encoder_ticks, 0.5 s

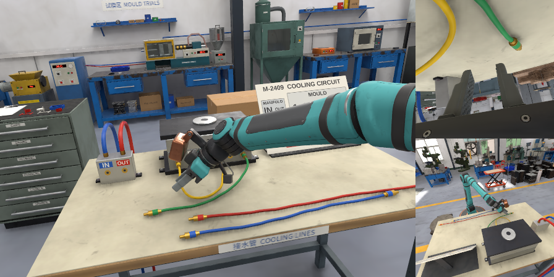R joints -20 6 105 50 44 -76, 727 364 923, 31 67 -67, -91 41 0, 30. Camera -12 447 1344, 91 -22 -36, -27 -96 -7
1825,2112,3243,2618,2549,1185,30

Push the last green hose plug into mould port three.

1809,2127,3228,2632,2596,1134,30
